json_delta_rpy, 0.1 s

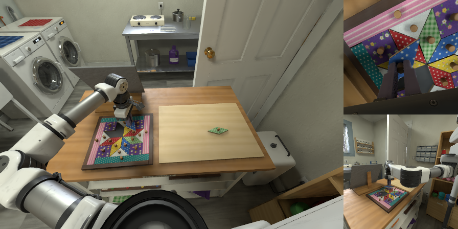R 731 50 894, 0 -1 -100, -92 39 0, 11. Base. Camera 246 -22 1434, 65 -19 -74, -28 -96 0

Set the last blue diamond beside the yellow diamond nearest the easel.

{"arm": {"position": {"x": 4.9, "y": 15.3, "z": -1.2}, "rotation": {"roll": 0.0, "pitch": 0.0, "yaw": -2.8}, "grip": 0.00}}
